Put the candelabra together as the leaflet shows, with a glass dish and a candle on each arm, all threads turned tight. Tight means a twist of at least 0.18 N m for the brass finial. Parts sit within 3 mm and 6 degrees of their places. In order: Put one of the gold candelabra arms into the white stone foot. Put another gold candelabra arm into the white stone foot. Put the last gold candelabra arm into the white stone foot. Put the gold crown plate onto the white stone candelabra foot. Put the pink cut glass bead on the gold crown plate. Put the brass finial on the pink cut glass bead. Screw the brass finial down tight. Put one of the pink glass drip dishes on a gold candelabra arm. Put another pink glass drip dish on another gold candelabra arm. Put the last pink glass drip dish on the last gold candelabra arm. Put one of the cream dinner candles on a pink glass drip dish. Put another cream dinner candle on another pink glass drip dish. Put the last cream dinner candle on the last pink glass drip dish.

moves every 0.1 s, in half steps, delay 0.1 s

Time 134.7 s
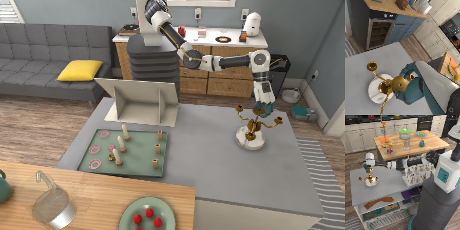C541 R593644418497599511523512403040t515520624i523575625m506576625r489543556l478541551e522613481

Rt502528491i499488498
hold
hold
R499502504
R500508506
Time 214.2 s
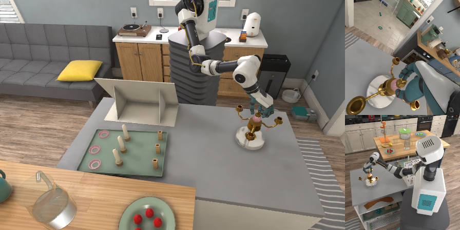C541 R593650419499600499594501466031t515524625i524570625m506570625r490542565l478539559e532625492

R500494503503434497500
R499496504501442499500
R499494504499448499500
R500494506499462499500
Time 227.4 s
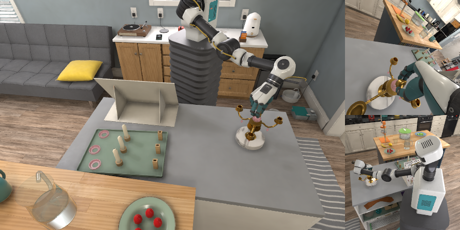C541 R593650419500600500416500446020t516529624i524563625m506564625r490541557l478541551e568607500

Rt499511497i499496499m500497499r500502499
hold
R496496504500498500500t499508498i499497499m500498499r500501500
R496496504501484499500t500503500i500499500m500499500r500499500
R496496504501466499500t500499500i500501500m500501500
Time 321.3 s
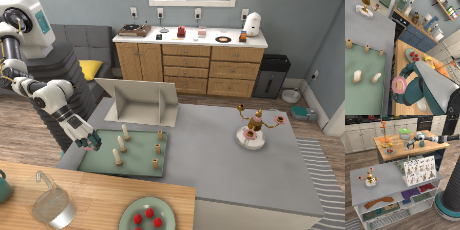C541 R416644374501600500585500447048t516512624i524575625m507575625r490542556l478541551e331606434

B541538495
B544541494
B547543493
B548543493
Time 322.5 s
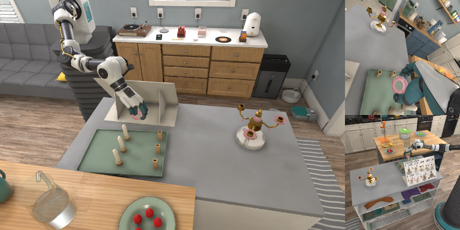C541 R456644416500600500582500443048t516512624i524575625m507575625r490542556l478541551e371606478

B504501500
B508502499
B513504498
B517506498
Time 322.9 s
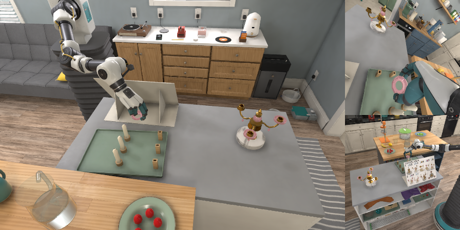C541 R456644415501600501582500443048t516512624i524575625m507575625r490542556l478541551e374606479

B521508497
B525509497
B529510497
B531510496
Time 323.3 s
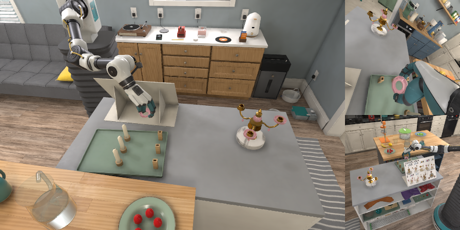C541 R466644419500600500582500443048t516512624i524575625m507575625r490542556l478541551e382607482

B535512495
B538513495
B541514495
B543515495
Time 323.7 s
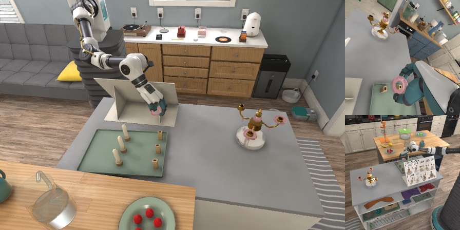C541 R478644422500600500581500441048t516512624i524575625m507575625r490542556l478541551e395606487

B545515495
Rt500522497i499490499r500501499 B548516494
B550517494
B552517494
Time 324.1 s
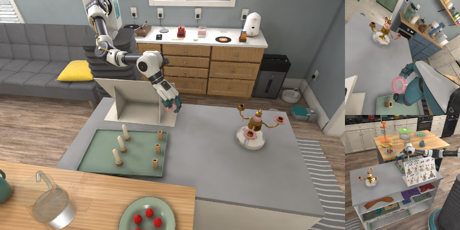C541 R495644426500600500580500440048t515512624i524575625m507575625r490543556l478541551e412606492

B552517494
B552518493
B552518493
B553518493
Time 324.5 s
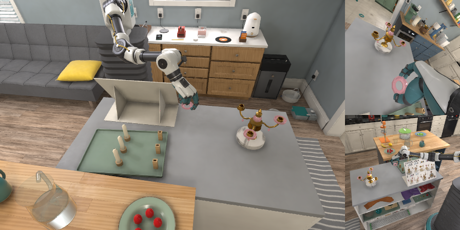C541 R515644431500600500579500439048t515512624i524575626m507575625r490543556l478541551e433606499

B553518494
B552517494
B551517494
B550517494
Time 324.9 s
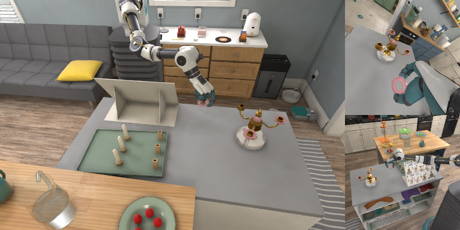C541 R534644436500600500578500437048t515512624i524575626m507575625r490543556l478541551e453606505

B548516494
B546515494
B544515494
B542515495
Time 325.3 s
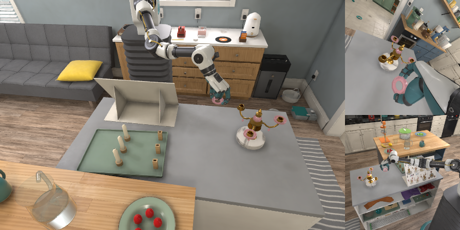C541 R552644439500600500577500436048t515512624i524575626m507575625r490543556l478541551e473606510

B539513495
B536512496
B533511496
B529510496
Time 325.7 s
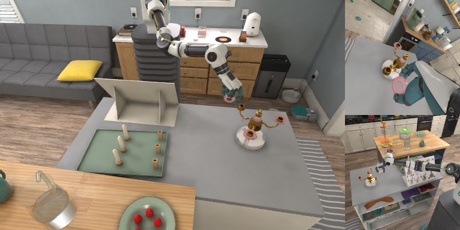C541 R566644442500600500576500435048t515512624i524575626m507575625r490543556l478541551e488606514

B526509497
B522507498
B517506498
B514505498
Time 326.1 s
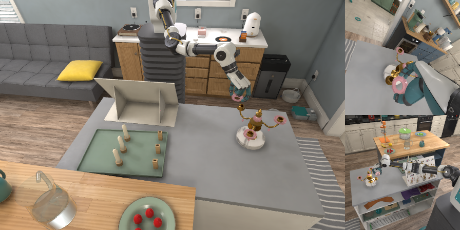C541 R575644444500600500575500434048t515512624i524575626m507575625r490543556l478541551e499606516

Rt502522497m500488496 B510503498
B506502499
hold
hold
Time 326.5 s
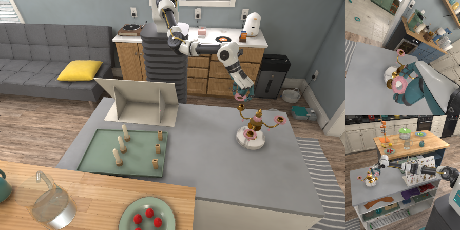C541 R578644444500600500575500434048t516512624i524574626m507575625r490543556l478541551e503606517

hold
hold
hold
R503500503500504500500
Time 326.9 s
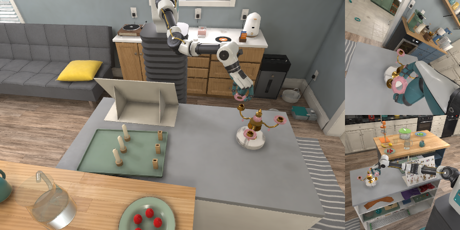C541 R578644444500600500575500434048t516512624i524574626m507575625r490543556l478541551e503606517

R507502501500510500500
R510506501500516500500
R511508500500520500500
R511518500500518500500
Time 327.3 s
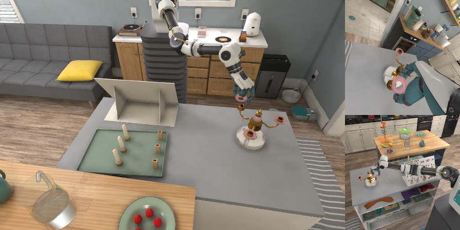C541 R580645444500600500569500428048t516512624i524574626m507575625r490543556l478541551e506608519

R510524499500516500500
R504526501
R500522503
hold
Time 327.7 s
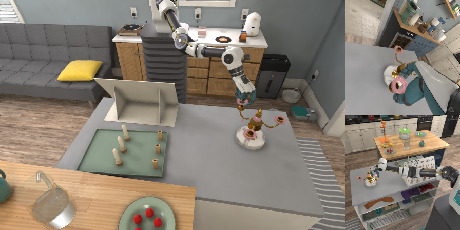C541 R582651443500600501563501422048t516512624i524574626m507575625r490543556l478541551e512610522

R496502504
hold
hold
hold
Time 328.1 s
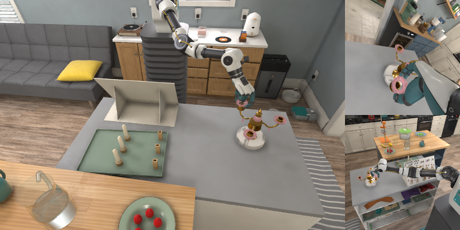C541 R582652443500600501563500422048t516512624i524574626m507575625r490543556l478541551e512610522

R499496504
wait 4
R499502504
R500508503
R500508503
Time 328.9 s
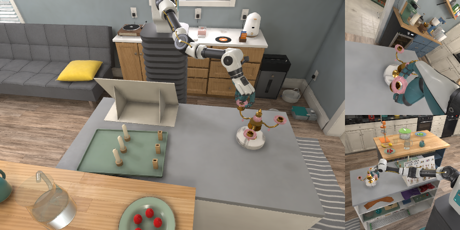C541 R582653443500600501563500422048t516512624i524574626m507575625r490543556l478541551e513611522

R499506504
R497504503
R496504504
hold
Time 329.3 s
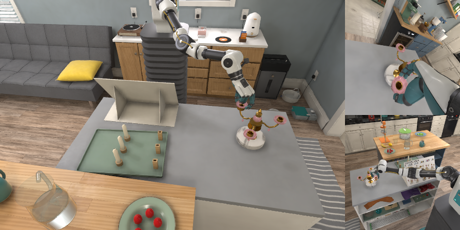C541 R582655443500600501563500422048t516512624i524574626m507575625r490543556l478541551e514611523

hold
hold
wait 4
R496502507
R496510507
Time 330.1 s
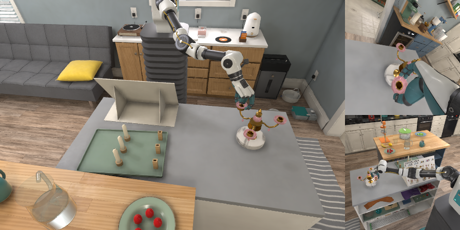C541 R582656443500600501563500422048t516512624i524574626m507575625r490543556l478541551e514611523

R497514506
R497512506
R497506506
hold
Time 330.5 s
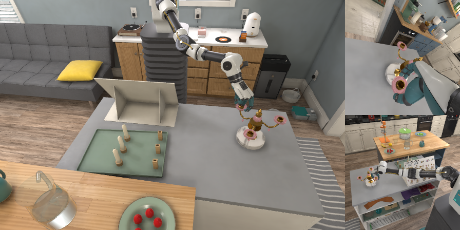C541 R582659443500600501563500422048t516512624i524575626m507575625r490543556l478541551e514612524

hold
R497496506500502500500
hold
hold
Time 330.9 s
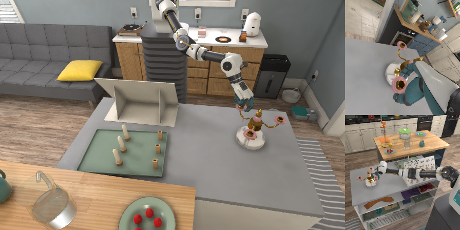C541 R582659443500600501562500422048t516512624i524575626m507575625r490543556l478541551e514612524

hold
Rt501511499i499495499m500494499
Rt500499500i500499500m500499500
Rt500498500i500502500m500502500
Rt500496500i500504500m500504500
Rt500491500i500514500m500512500r500499502l500499501
R496496504t500492500i500514500m500513500r500497503l500498505
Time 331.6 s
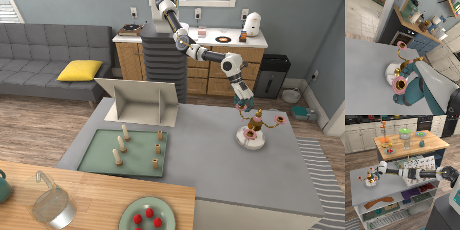C541 R582659443500600501562500422053t516509624i524577626m507578625r490543556l478541551e514612524

Rt500497500i500509500m499508500r500498506
Rt500501500i500501500r500499504
hold
Rt499502500r500500502l501500502
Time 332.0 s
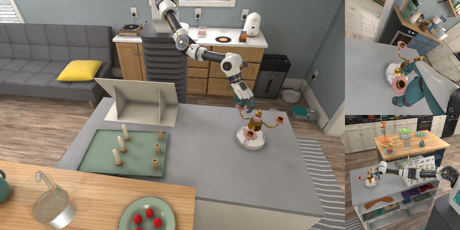C541 R582659443500600501562500422071t516503625i524590626m506589625r490541561l478539555e514612524

R499482504
R499466504i500500499r500500502
R490456501500502500500r500500502l500500502
R476460499500508500500r500500502
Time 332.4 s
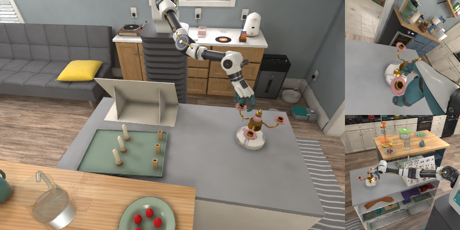C541 R582656443500600501562500422068t515505625i524588626m506589625r490541563l479539557e514612523

R458474492500516500500r500500502l500500502
R439492488500524500500r500500502
R433502485500526500500
R438504486500524500500
